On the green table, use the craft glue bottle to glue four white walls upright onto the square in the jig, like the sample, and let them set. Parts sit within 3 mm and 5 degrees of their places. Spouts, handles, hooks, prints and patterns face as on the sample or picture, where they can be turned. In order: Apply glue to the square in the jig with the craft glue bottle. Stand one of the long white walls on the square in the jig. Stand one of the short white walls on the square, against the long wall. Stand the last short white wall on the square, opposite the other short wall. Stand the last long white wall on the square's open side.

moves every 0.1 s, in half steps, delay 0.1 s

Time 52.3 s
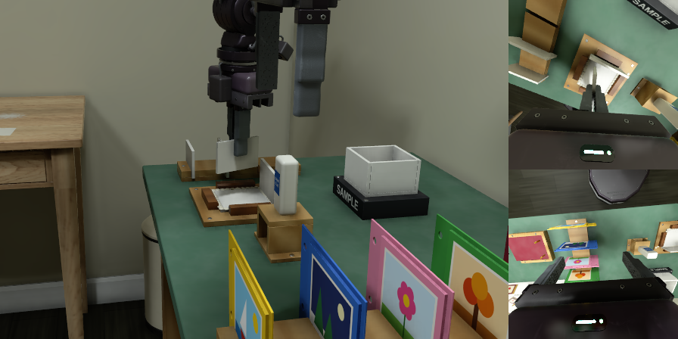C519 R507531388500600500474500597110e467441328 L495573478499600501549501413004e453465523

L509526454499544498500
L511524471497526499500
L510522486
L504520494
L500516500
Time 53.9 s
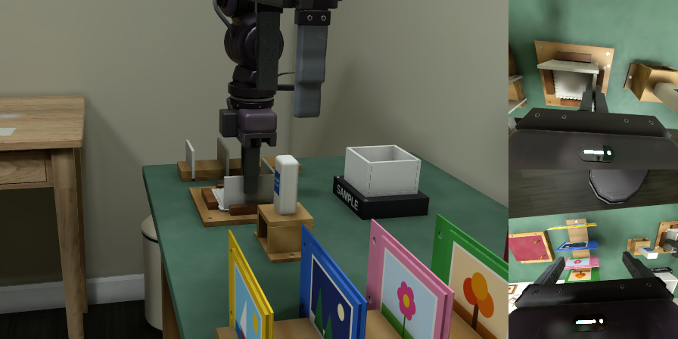C519 R507531388500600500474500597110e467441328 L499582469499600501525501403004e459470515

L496498501
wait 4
L498498501500500500522
hold
hold
hold
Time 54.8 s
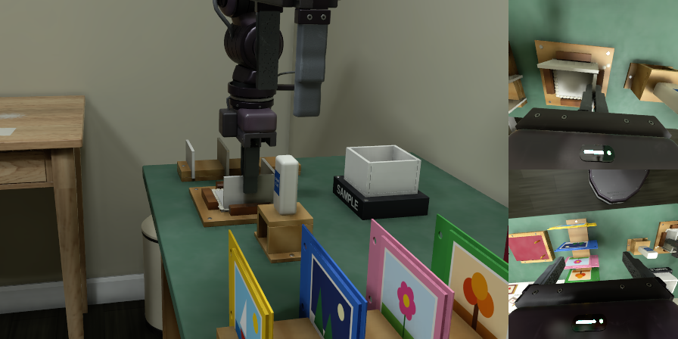C519 R507531388500600500474500597110e467441328 L499582469499600501525501403004e459469515

hold
hold
hold
hold
L498494501
L497486503
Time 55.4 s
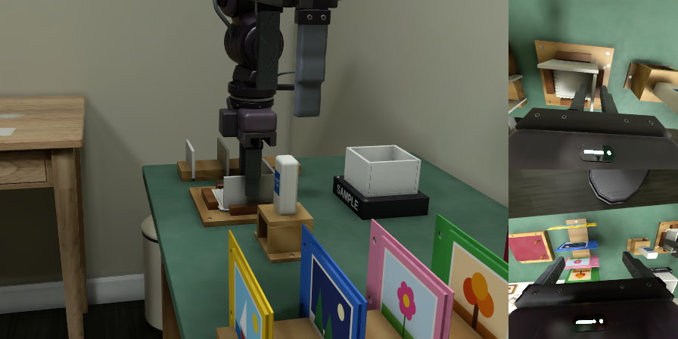C519 R507531388500600500474500597110e467441328 L499582469499600501525501403026e458469515

L495466504499494498500
L495442504499482498500
L487438517500468500500
L475456538498452501500
L466478554500444500500
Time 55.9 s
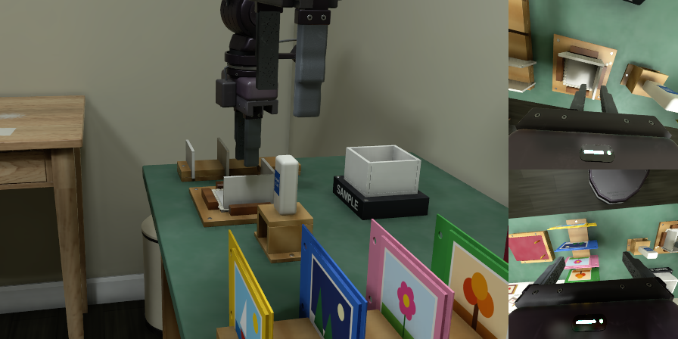C519 R507531388500600500474500597110e467441328 L496569473500600500548500412026e453464522

L460494563500442500500
L459502565500442500500e458506551
L459504563501442502500
L460504563501442502500
L460504563500442500500
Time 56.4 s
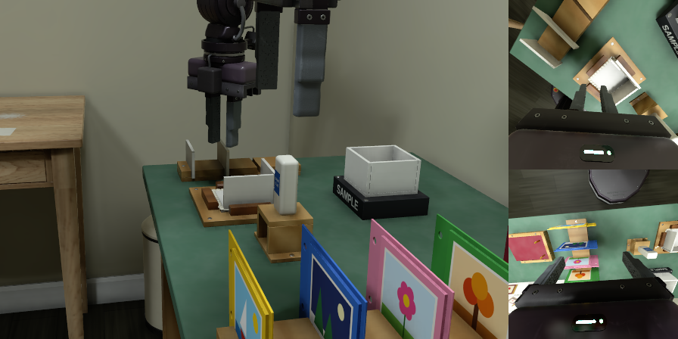C519 R507531388500600500474500597110e467441328 L486569490499600500587501451026e440466537

L460504563500442500500
L460502563500440500500
L460502563500442500500e444508534
L459504563500442500500e443510531
L464504555500448500500e449510524
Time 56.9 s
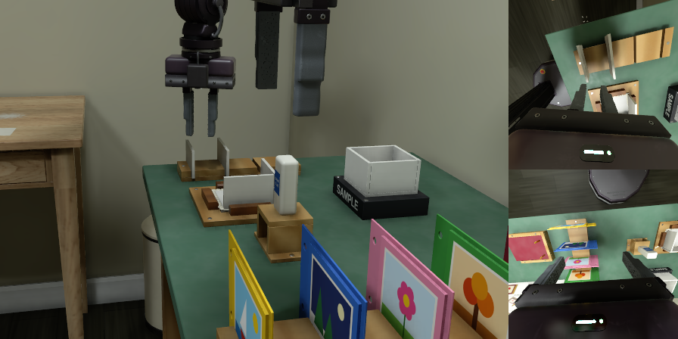C519 R507531388500600500474500597110e467441328 L475570508499600500600501506026e423469549

L473502539500462500500
L485500524500478500500
L493500509
hold
hold
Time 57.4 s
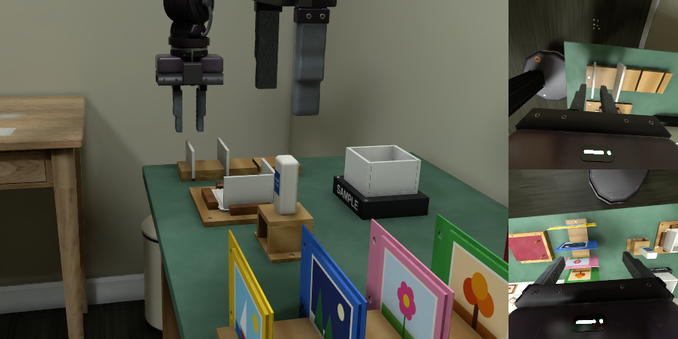C519 R507531388500600500474500597110e467441328 L471571514499600499597501525026e416470552

hold
L497510499
L497524499
L498540501500498500500
L500550500e518532496
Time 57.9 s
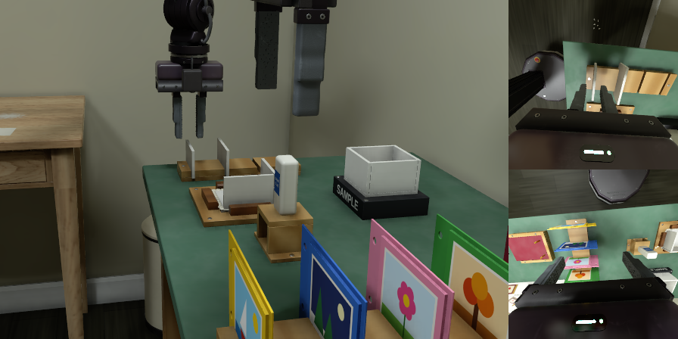C519 R507531388500600500474500597110e467441328 L471576514499600499597501526026e418473552

L499544498e514532497
L497528499
L498512501
hold
L497498499
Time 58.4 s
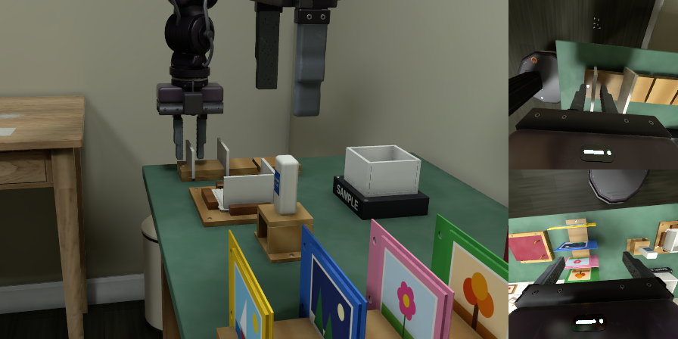C519 R507531388500600500474500597110e467441328 L471584514499600499597501526026e419477551

L499498498500500500474
hold
hold
hold
hold
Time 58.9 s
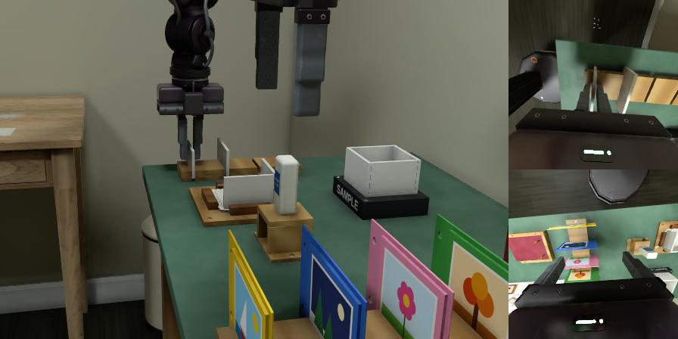C519 R507531388500600500474500597110e467441328 L471583514499600499597501526005e419477551

hold
L497496499
L497484499
L497466499
L497442499
L497426499
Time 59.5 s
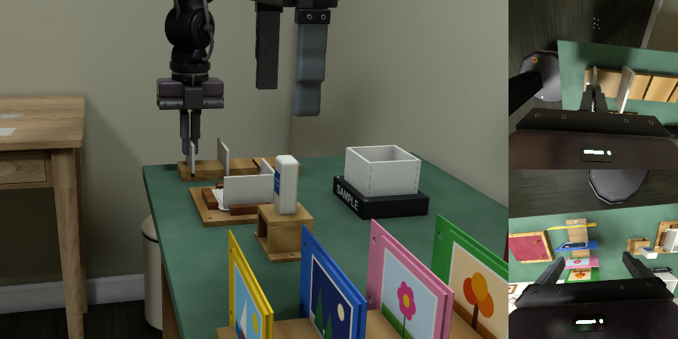C519 R507531388500600500474500597110e467441328 L471578514499600499597501526004e417475552

L498436501
L498458501
L497480499
hold
hold
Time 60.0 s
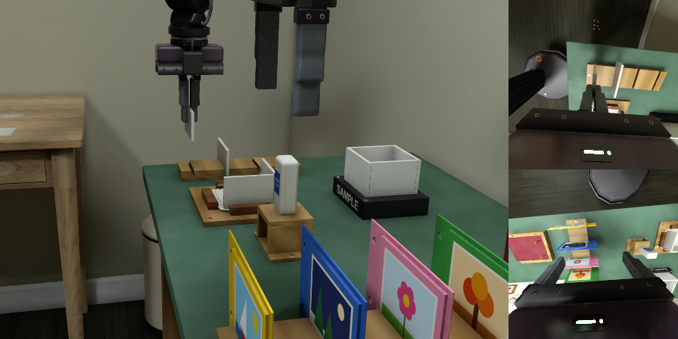C519 R507531388500600500474500597110e467441328 L471566514499600499597501526004e414472553

hold
L509500495502516499500
L521500486502532499500
L529498481500542500500e539488484
L535498479500550500500e544486480
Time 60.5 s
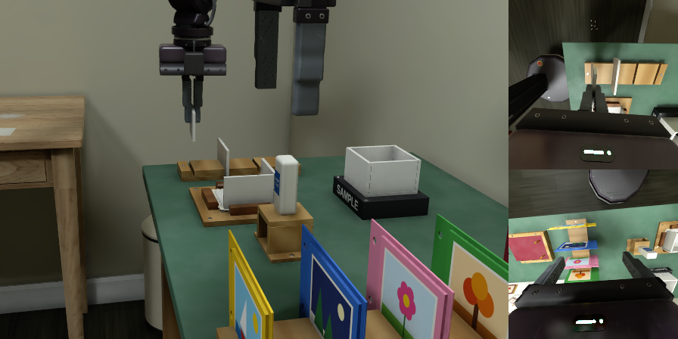C519 R507531388500600500474500597110e467441328 L474567512499600500600501510004e420470551

L535498479500554500500e545488478
L534500477499554498500e543490477
L532502476499554498500
L529504473500554500500
L525510470500556500500
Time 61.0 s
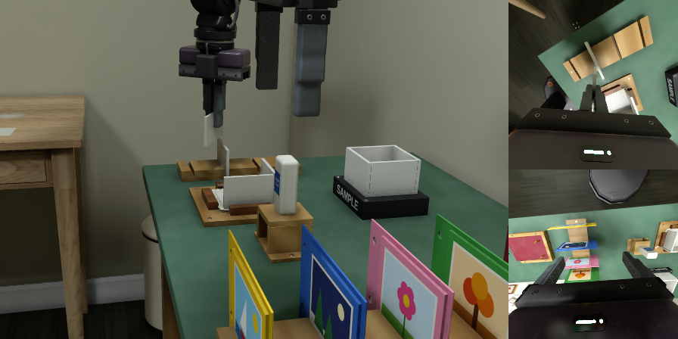C519 R507531388500600500474500597110e467441328 L484567506499600500591501459004e431468545

L522514467499556498500
L516518467499554498500
L512522466500554500500
L508522468500554500500e536500470
L507522466500552500500e536498468
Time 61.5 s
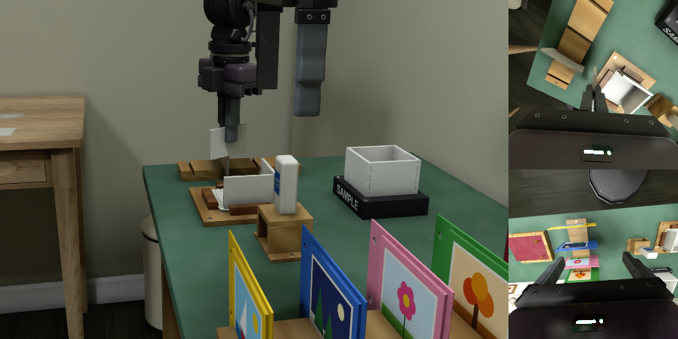C519 R507531388500600500474500597110e467441328 L490572497499600500558501418004e440468538

L508524468499550498500
L507524472499544498500
L510522480500526500500
L509522488
L505520496
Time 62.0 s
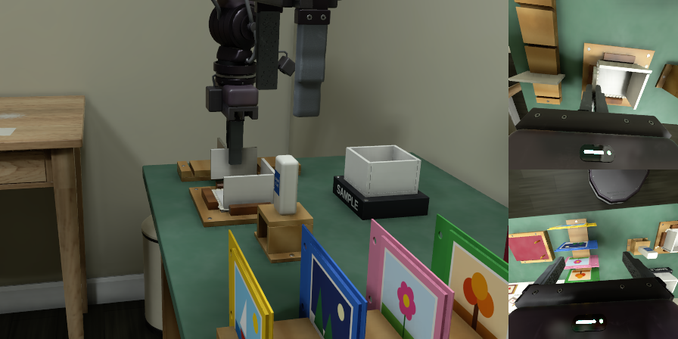C519 R507531388500600500474500597110e467441328 L493579490499600501525501403004e447470531

L500516500
L496512501
L496512501
hold
hold
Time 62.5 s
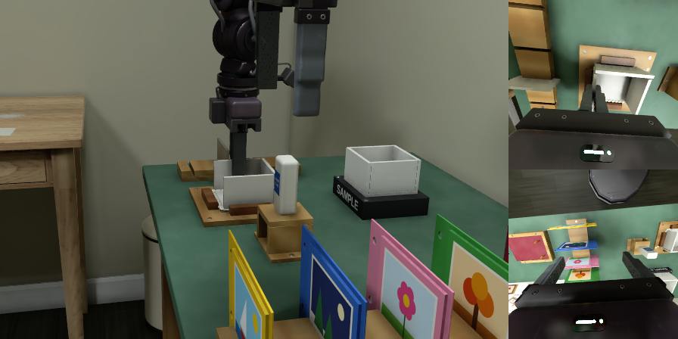C519 R506530388500600500474500597110e467441328 L493582489500600501525501403004e448472531

hold
hold
hold
L498500501
L498500501500500500500
hold
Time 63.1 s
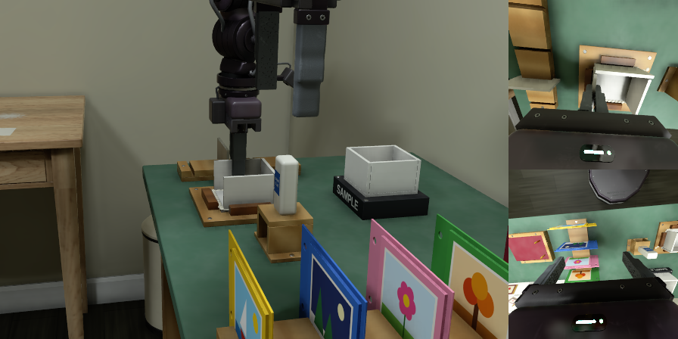C519 R507531388500600500474500597110e467441328 L494582489500600501525501403004e448472531

hold
L498498501
hold
hold
hold
L498498501500500500522
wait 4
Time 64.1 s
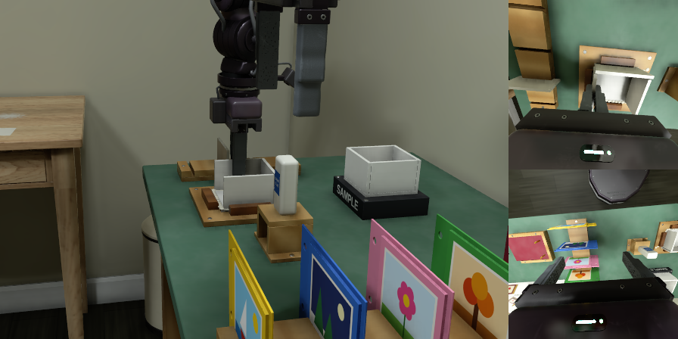C519 R507531388500600500474500597110e467441328 L494582489499600501525501403008e448472531

hold
L496498499
L496490499
L496478501500498500500
L497460503500490500500
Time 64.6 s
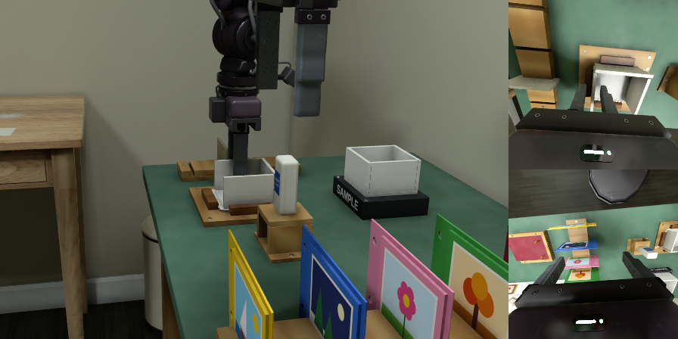C519 R507531388500600500474500597110e467441328 L493580489500600501525501403026e447471531

L497448503500480500500
L494452508500464500500
L494462519500448500500
L492478530500442500500
L488490538500442500500
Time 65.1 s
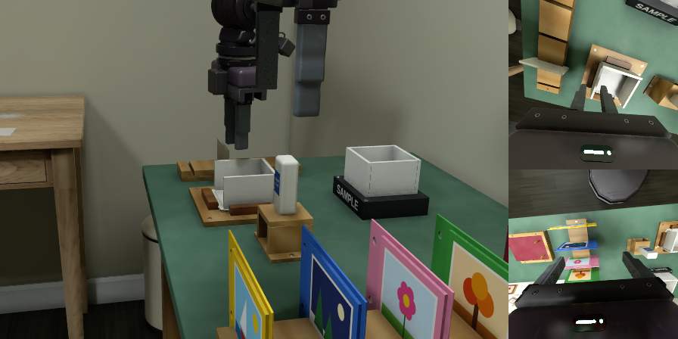C519 R507531388500600500474500597110e467441328 L493569492500600501555501417026e442468536

L485500541500442500500e478508521
L487502543500442500500e476506521
L487502543500442500500e477508519
L487504541500442500500
L487504541500442500500
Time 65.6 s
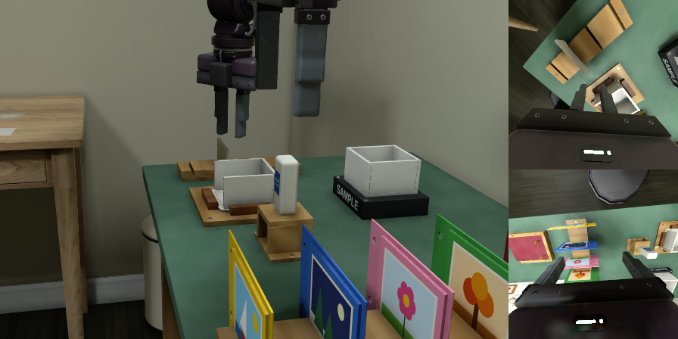C519 R507531388500600500474500597110e467441328 L490569504499600500591501459026e434470543

L487504543500442500500
L489504542500444500500
L489504540500446500500
L488502534500452500500
L490500527500462500500
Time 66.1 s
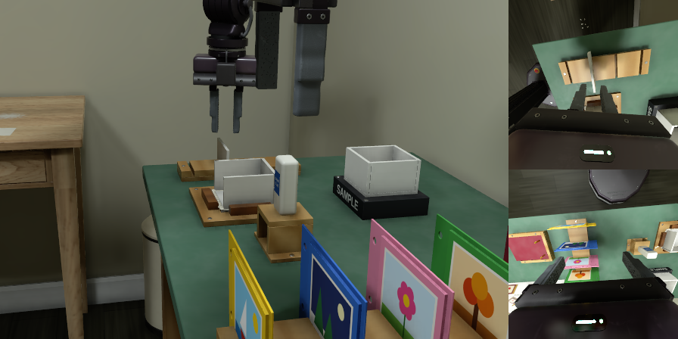C519 R507531388500600500474500597110e467441328 L487571515499600499599501512026e426474548

L494500513502478499500
L497500503
hold
hold
L497510499e511496494
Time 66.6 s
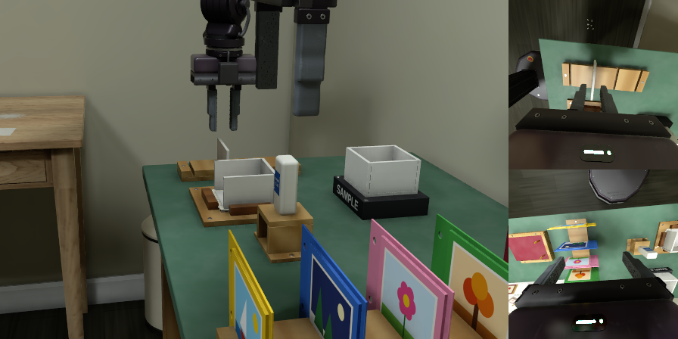C519 R507531388500600500474500597110e467441328 L486571518499600500597501525026e425474549

L497524499e514504493
L500540500
L498550501
L497542499
L497528499
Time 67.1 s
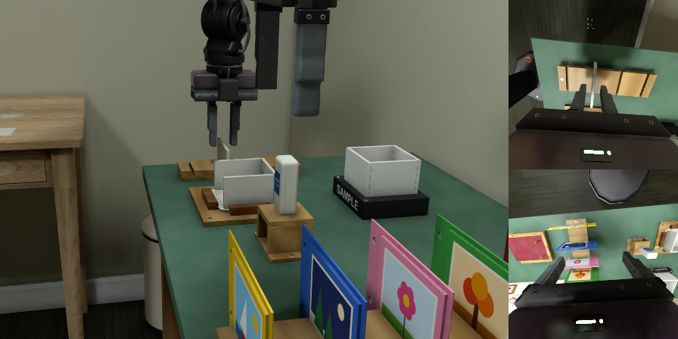C519 R507531388500600500474500597110e467441328 L486581518499600500597501525026e428478547

L497512499
hold
hold
L497498499500500500474
hold
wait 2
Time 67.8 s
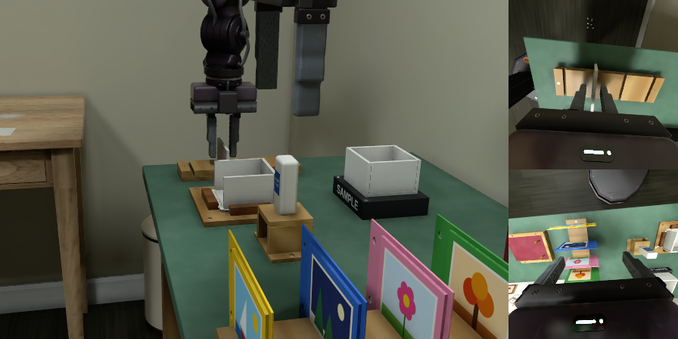C519 R507531388500600500474500597110e467441328 L486583518499600500597501525026e428479547

hold
hold
hold
hold
L498492501
L498478501
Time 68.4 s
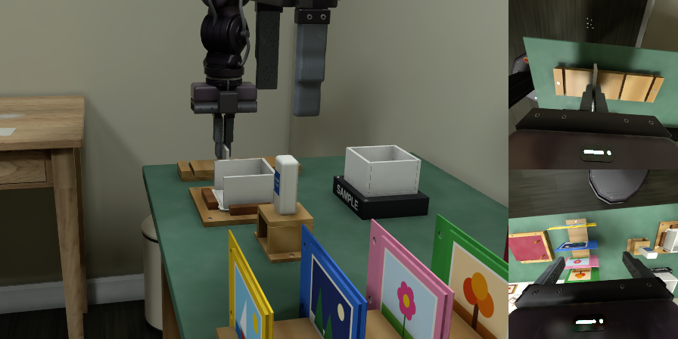C519 R507531388500600500474500597110e467441328 L486583518499600500597501525004e428478547

L497454499
L497430499
L497428499
L499446498e497474499
L499470498
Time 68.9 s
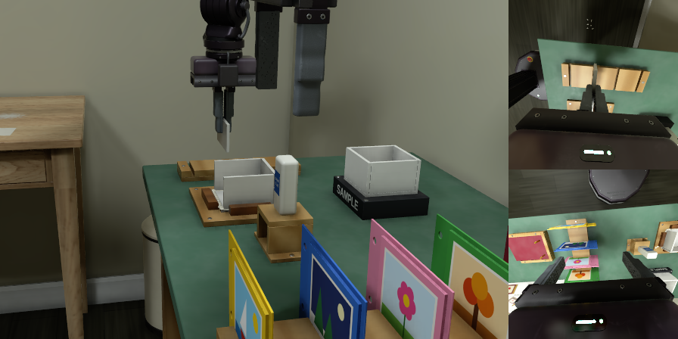C519 R507531388500600500474500597110e467441328 L486569518500600500597500525004e425472549

L498488501
L498496501
hold
hold
L496488495
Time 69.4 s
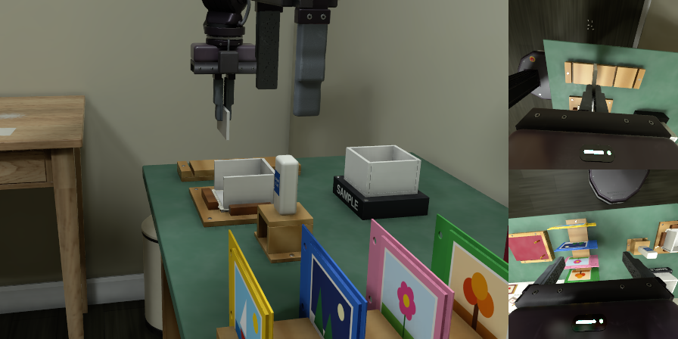C519 R507531388500600500474500597110e467441328 L486566518499600500597501525004e424471549

L493480486
L486484460
L477494434e519488489
L473502416e533484480
L476510409e544492474
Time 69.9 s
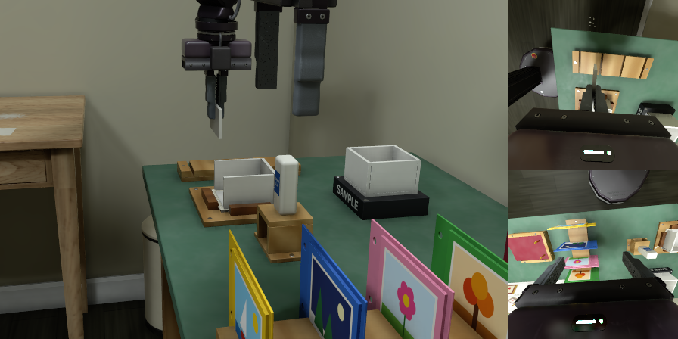C519 R507531388500600500474500597110e467441328 L482564505499600500597500525004e428469547

L489522413e553506469
L502532421e559516462
L511540428e559518458
L513542434
L512536445
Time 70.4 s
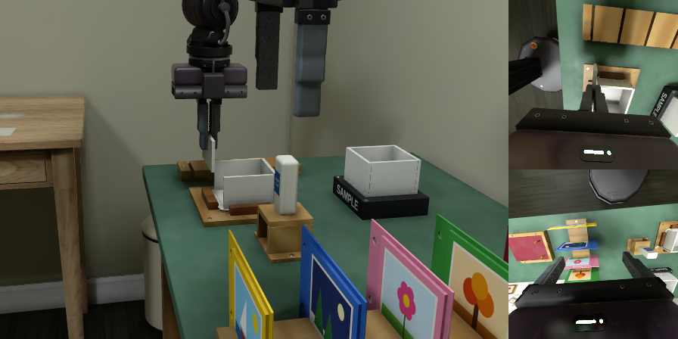C519 R507531388500600500474500597110e467441328 L483573483499600500597501525004e443472536

L513530457
L510526473
L509522488e512526492
L503518497
L500516500
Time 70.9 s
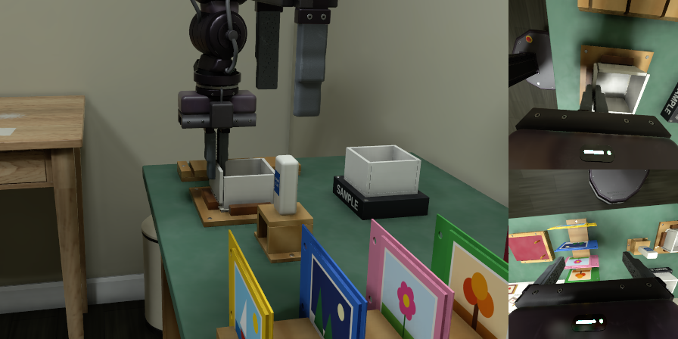C519 R507531388500600500474500597110e467440328 L486580476499600500597501525004e449478531

L499514503
L496512501
L496508501
hold
hold
